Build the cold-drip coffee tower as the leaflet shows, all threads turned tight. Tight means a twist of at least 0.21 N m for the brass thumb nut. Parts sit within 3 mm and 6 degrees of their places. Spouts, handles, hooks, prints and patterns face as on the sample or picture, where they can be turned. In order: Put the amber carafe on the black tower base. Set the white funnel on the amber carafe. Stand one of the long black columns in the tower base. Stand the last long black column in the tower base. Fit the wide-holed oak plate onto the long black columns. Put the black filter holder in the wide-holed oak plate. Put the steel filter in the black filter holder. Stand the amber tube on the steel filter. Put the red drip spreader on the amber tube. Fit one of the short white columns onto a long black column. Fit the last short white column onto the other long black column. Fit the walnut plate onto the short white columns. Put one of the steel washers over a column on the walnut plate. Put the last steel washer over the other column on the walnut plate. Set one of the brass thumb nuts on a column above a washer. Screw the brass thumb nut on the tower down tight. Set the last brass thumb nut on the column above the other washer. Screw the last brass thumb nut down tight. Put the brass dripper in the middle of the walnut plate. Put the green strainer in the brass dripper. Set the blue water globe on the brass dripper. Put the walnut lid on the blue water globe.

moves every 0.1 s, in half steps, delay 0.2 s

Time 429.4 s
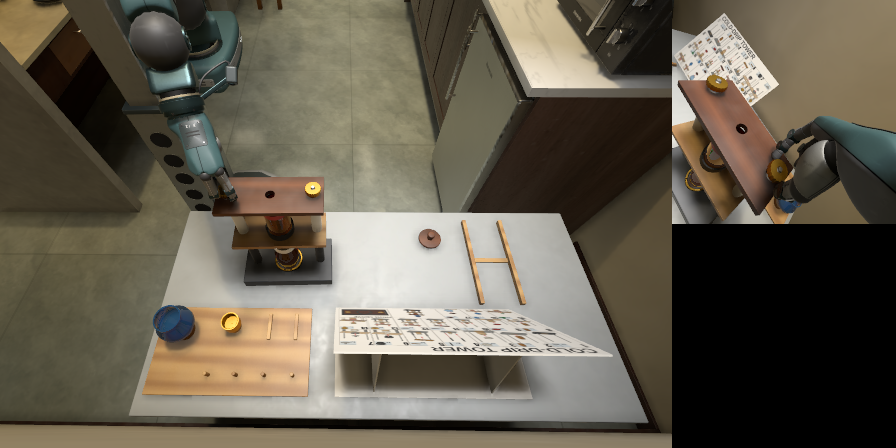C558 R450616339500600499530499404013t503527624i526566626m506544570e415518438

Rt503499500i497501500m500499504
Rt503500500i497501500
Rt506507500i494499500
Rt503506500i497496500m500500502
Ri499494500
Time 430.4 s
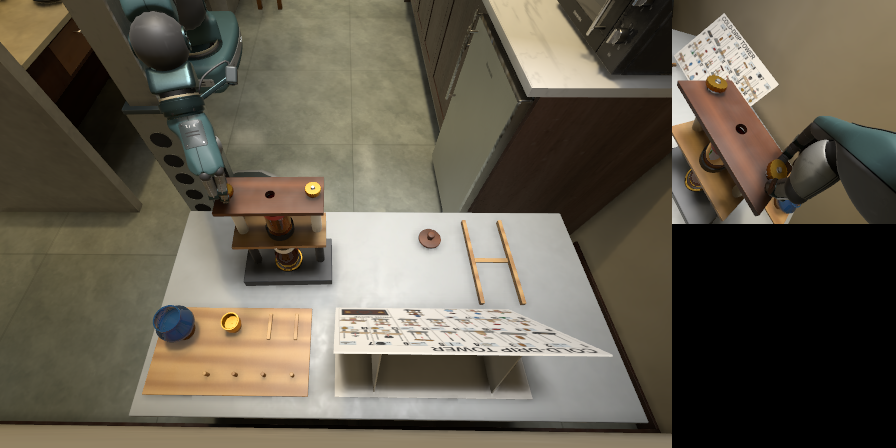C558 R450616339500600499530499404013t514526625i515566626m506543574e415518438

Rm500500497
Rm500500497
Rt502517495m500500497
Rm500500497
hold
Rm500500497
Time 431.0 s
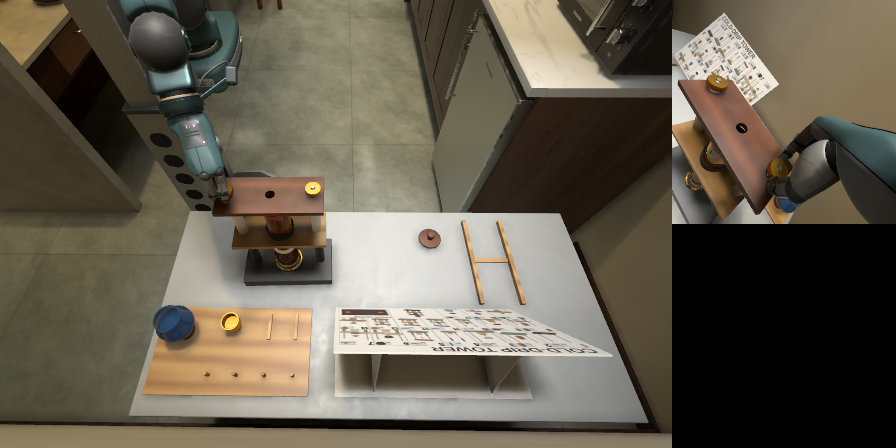C558 R450616339500600499530499404011t515528624i516565625m507544569e415518438

hold
Rm500500497
hold
hold
Rm500501498
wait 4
Rt501511497i501489497m500500501
Rt500498500i500502500m500500502
Rt499495500i501505500m500500503
Rt494497500i506503500m500500503
Rt488501500i512499500
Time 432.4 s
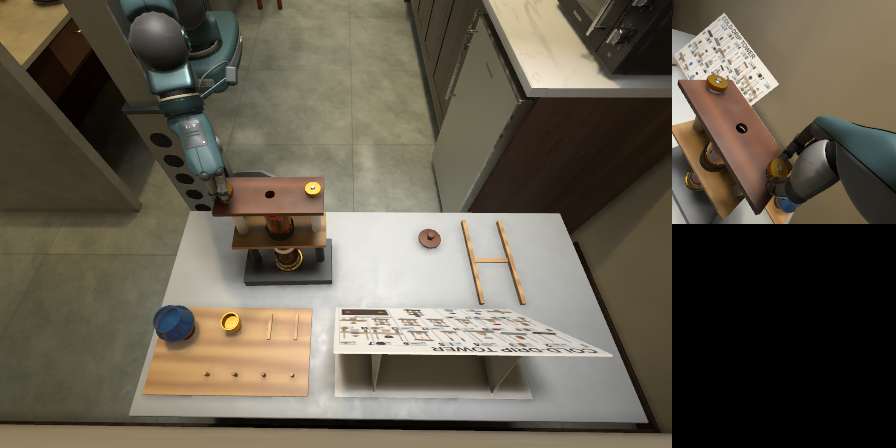C558 R450616339500600499530499404013t514527624i516566625m507545564e415518438

Rt485507500i515494500m500500502
Rt488509500i511492500
Rt497511500i504490499m500500502
Rt507514499i495487497
Rt513516498i491484495
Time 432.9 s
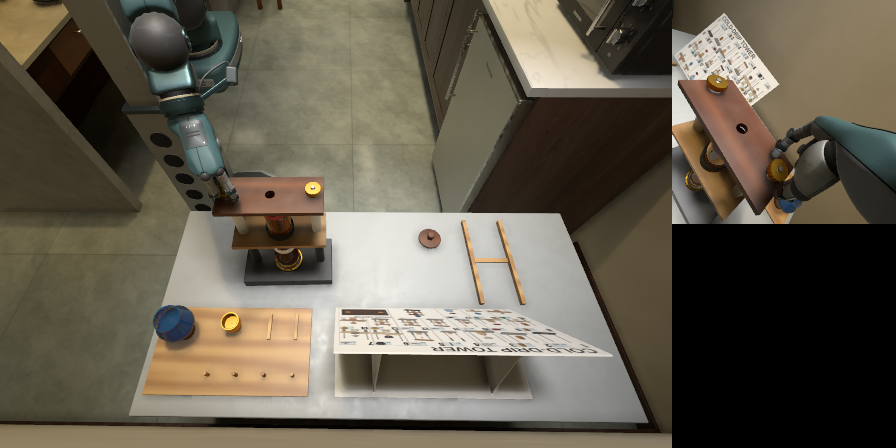C558 R450616339500600499530499404010t499529625i531564626m507544567e415518438

Rt515510499i492488496
Rm500500501
Rt515510498i493489495
Rt514512497i493488495
Rt515513496i493488494
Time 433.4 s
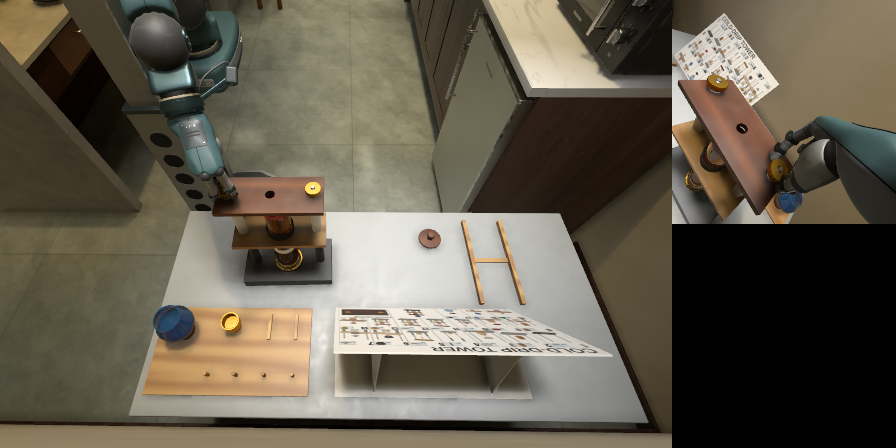C558 R450616339500600499530499404003t502533625i529559626m507544569e415518438

Rt515514495i493487494
Rt515516494i494486494
Ri494485494
Rt511518494i497484495
Rt505500500i497501500
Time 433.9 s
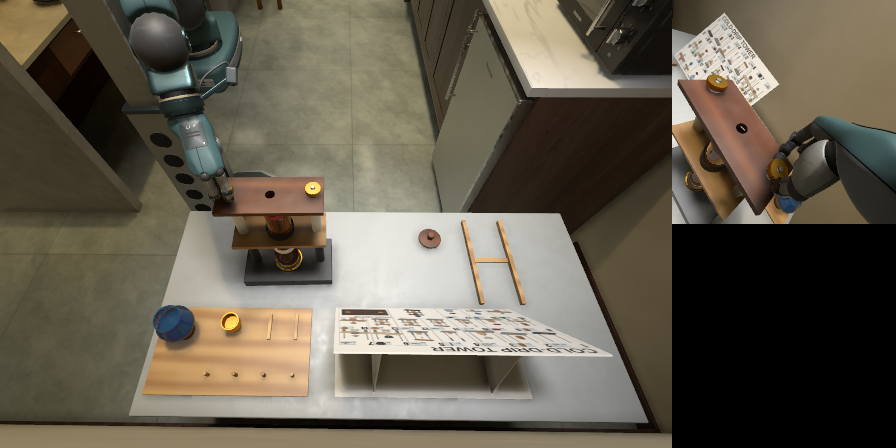C558 R450616339500600499530499404011t509529625i521564625m507544569e415518438

Rt503498499i499504500
Rt501496500i499505500
Rt497498500i503503500
Rt490500500i510500500
Rt484505500i515495500
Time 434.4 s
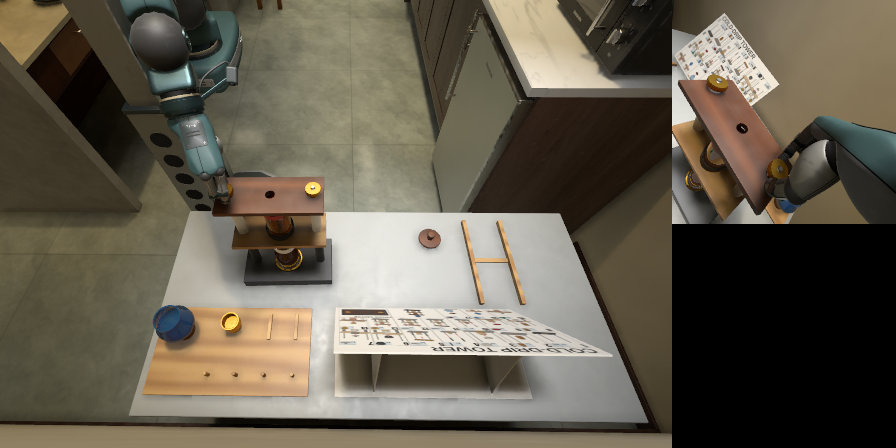C558 R450616339500600499530499405016t516525625i515568625m507544569e415518438

Rt484509500i515492500
Rt492510500i508491500
Rt503513499i499488498
Rt512516498i492484495
Rt513516498i491484495
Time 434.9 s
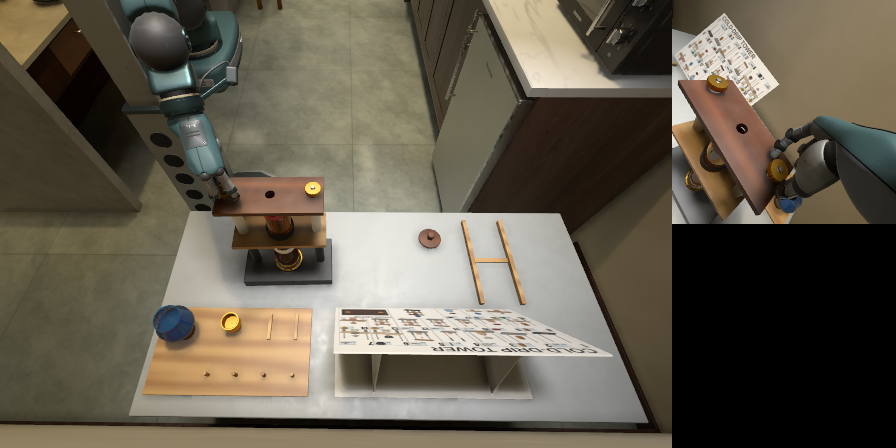C558 R450616339500600499530499404008t498531625i532563626m507544569e415518438

Rt514510499i492488496
Rt514510498i492488495
Rt515511497i492488494
Rt515512496i492488494
Rt515514495
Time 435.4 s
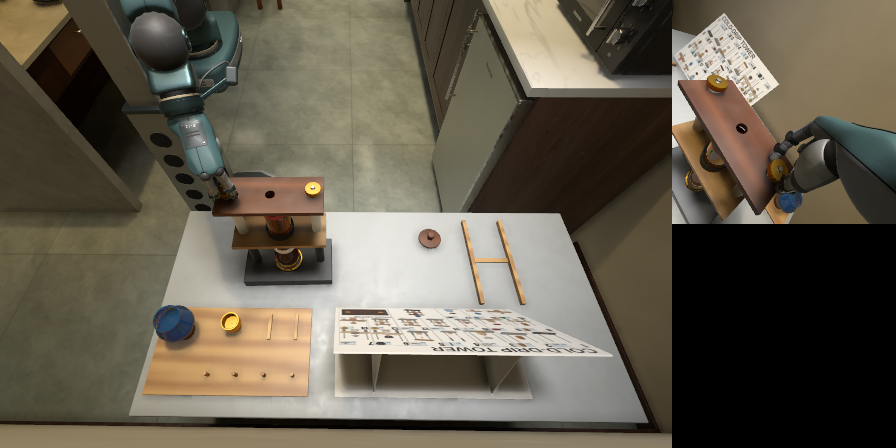C558 R450616339500600499530499404004t502533625i529560626m507544569e415518438

Rt515515495i493486494
Rt514517495
Rt513518494i496484494
Ri498483495
Rt505499500i497502500
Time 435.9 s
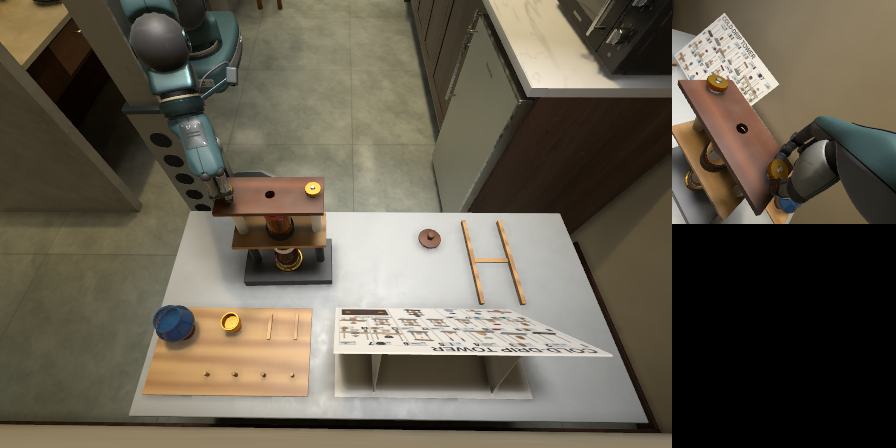C558 R450616339500600499530499405012t510528625i519565626m507544569e415518438

Rt503497500i498505500
Rt499497500i501504500
Rt493499500i507502500
Rt486504500i514497500
Rt484508500i516493500
